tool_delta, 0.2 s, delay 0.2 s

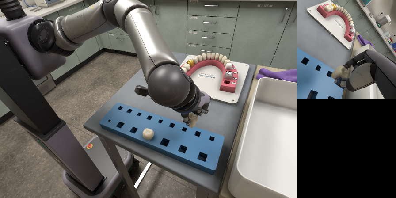R 70 358 305, 0 100 -1, 71 0 71, 13, tips 13 21 104, 13 56 105, 6 37 54, -9 35 48. Base. Camera 477, -9 67 74, 99 13 0

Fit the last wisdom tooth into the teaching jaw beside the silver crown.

R511581495500501542487t501511497i501489497m500500499r500501499 B500500500
